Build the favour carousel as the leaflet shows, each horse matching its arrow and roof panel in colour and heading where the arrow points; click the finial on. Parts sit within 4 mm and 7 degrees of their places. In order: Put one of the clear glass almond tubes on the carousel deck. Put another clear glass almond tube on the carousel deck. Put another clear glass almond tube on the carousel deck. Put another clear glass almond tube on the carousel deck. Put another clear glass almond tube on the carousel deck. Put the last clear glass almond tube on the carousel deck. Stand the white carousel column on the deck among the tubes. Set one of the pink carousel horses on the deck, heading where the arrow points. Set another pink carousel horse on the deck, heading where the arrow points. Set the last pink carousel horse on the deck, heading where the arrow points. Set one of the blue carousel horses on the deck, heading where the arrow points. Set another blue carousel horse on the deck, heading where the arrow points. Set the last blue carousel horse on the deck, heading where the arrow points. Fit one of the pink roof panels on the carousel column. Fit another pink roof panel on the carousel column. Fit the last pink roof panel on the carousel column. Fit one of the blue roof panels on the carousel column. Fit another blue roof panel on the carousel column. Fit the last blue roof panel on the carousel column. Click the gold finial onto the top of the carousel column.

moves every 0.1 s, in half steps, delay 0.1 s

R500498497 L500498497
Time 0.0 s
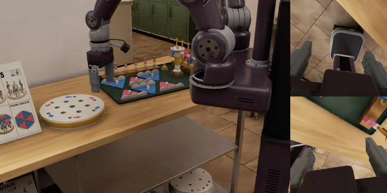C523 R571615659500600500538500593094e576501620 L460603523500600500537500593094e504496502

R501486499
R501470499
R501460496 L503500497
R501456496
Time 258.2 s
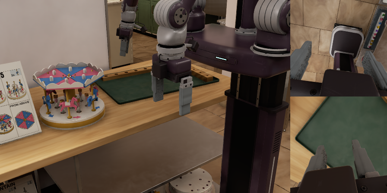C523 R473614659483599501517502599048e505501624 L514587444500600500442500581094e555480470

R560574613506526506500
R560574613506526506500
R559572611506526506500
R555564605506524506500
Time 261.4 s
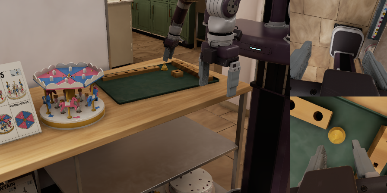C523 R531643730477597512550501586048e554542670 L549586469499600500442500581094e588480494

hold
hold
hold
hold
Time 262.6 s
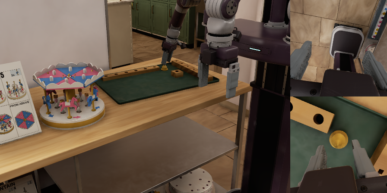C523 R528649729478597513550500586048e554547671 L548587468500600500442500581094e589480494

R492528502503500501496
R497520502
R497514499
R499506498
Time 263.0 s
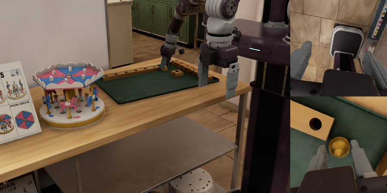C523 R526656730478597513550499586044e553557670 L548587468500600500442500581094e589480494

hold
hold
R502498499500500500476
hold
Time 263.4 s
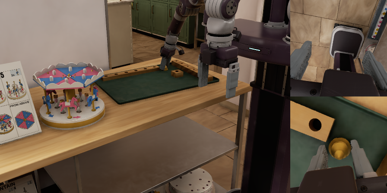C523 R526656730478596514550499586044e553558669 L548587468500600500442500581094e589480494

hold
hold
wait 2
R501486497
R501468497
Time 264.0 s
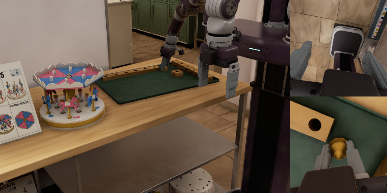C523 R526656730478597514550499586029e553558669 L548587468500600500442500581094e589480494

R499436498
R495408491
R480392470498496501500
R460388445497492499500
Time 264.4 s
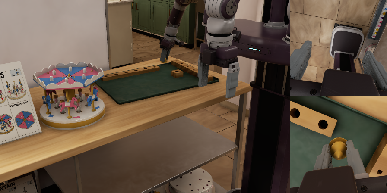C523 R524641729477596515550499586029e552543670 L548587468500600500442500581094e589480494

R441386421497490499500
R426388404497488499500
R420390397497488499500
R418396393497486499500
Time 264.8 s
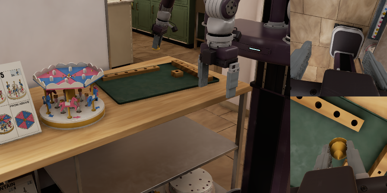C523 R511617711476596513544498590029e546515661 L548587468500600500442500581094e589480494

R419416392497486499500
R420442394497486499500
R420468397497486499500
R420488397497486499500
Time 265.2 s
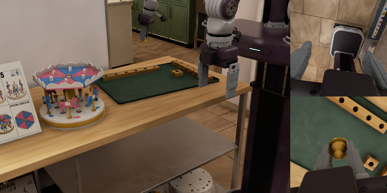C523 R493601688476596511535498594029e537497645 L548587468500600500442500581094e589480494

R419496395498488501500
R419498395498488501500
R418498393498486501500
R419498392498486501500
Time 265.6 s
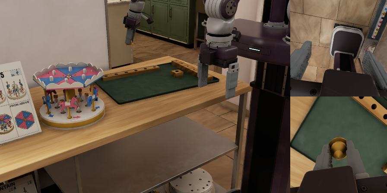C523 R475600665476597508526498596029e528494633 L547587468500600500442500581094e589480494

R419496395498486501500
R420496397498486501500
R420498397499488503500
R419498395499488503500
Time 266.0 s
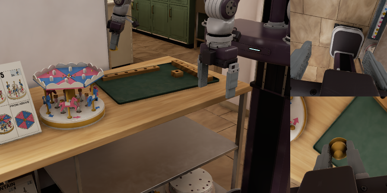C523 R457600642476597506517498599029e518496621 L547587468500600500442500581094e589480494

R419498392498486501500
R420496394498486501500
R419496395499486503500
R419498395499488503500
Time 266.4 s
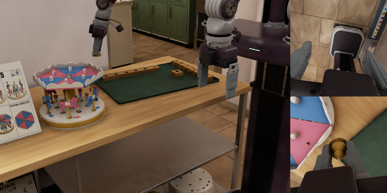C523 R439600619475597503507498600029e509501609 L547587468500600500442500581094e589480494

R419498395498488501500
R421500396498486501500
R429510405499488503500
R439522422499490503500
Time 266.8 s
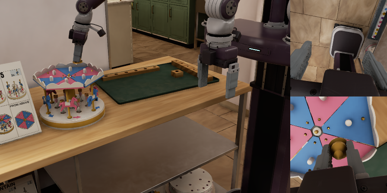C523 R422600597476597501498498600029e500513597 L547587468500600500442500581094e589480495

R462530448
R483530475499496503500
R498516492
R503504498
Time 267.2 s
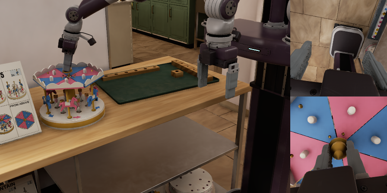C523 R415607587475597500494499600029e495529591 L547587468500600500442500581094e589480495

hold
hold
hold
hold
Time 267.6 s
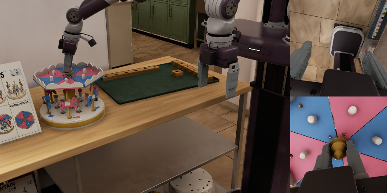C523 R415607587475597500494499600029e495529591 L548587468500600500442500581094e589480495

hold
R505494501
hold
hold
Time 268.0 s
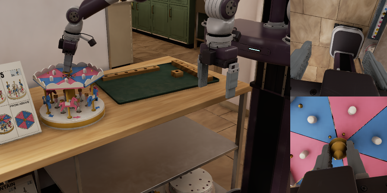C523 R415607587474597500494499600029e495529591 L547587468500600500442500581094e589480495

hold
hold
R504500500
R506504499
R506506499499500503500
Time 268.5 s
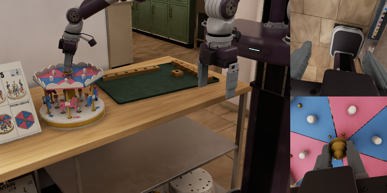C523 R415607587475597500494499600029e495529591 L547587468500600500442500581094e589480495

R506506499
R506506499
R504506500
R503508501
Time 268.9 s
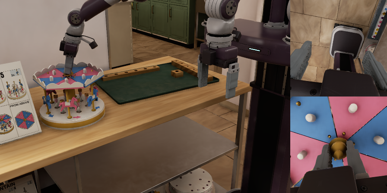C523 R415610587474596499494499600029e495529591 L548587468500600500442500581094e589480495

R503508501
R504508500
R504508500
R504508500
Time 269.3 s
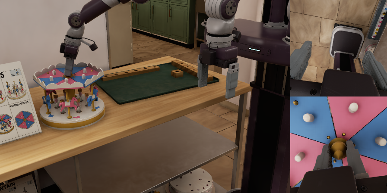C523 R415611587474596499494499600029e495530591 L547587468500600500442500581094e589480495

R503514501
R503518501
R504522500
R504526500
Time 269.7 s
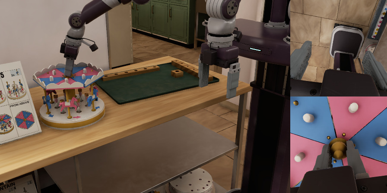C523 R415612587473596499494499600029e495532591 L548587468500600500442499581094e589480494

R504528500
R504532502
R501500502500500500500
hold
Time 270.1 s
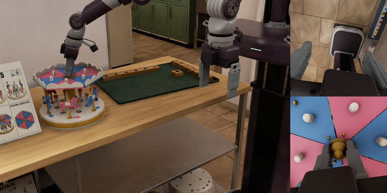C523 R416612587472596499494499600029e495533591 L548587468499600500442499581094e589480494

hold
R503500501500500500500
hold
hold
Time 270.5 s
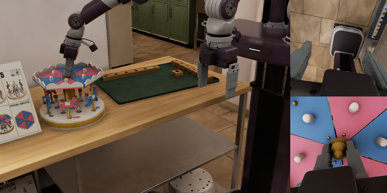C523 R415612587473596499494499600029e495531591 L548587468500600500442500581094e589480494

hold
R504500500502500499519
hold
hold
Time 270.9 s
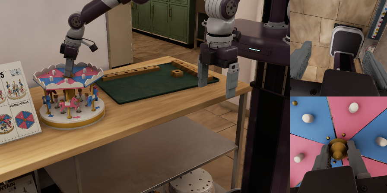C523 R415612587473596500494499600047e495531591 L548587468500600500442500581094e589480495

hold
R504496500
hold
hold
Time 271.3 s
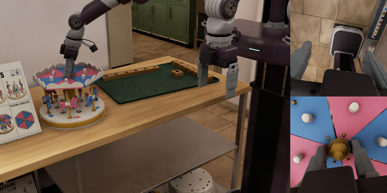C523 R415613587473596500494498600048e495531591 L547587468500600500442500581094e589480495

hold
R503484501
R503466501
R504434500
R505408501
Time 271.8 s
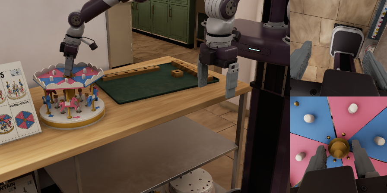C523 R415609587473596500494498600048e495529591 L547587468500600500442500581094e589480495

R515404510499504498500
R530416524500508496500
R557446552500514493500
R580474576499520491500
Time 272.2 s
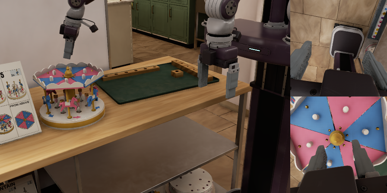C523 R418591590474597500497499600048e499513592 L548587468500600500442500581094e589480495

R596490590499524487500
R601496596499526487500
R603504595499526487500
R603512595497526488500
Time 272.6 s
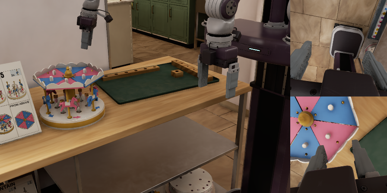C523 R437588609481598503514499599048e508498601 L548587468500600500442500581094e589480495

R603522595497526488500
R603532595496526486500
R603540595496526486500
R602542593497526488500
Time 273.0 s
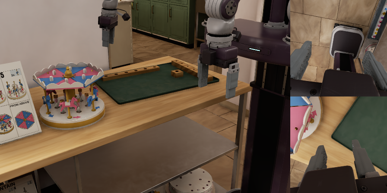C523 R458593630490599503532500595048e516493613 L548587468500600500442500581094e589480494

R598536586497524488500
R586526577497522490500
R562516554498516492500
R535508528500508496500
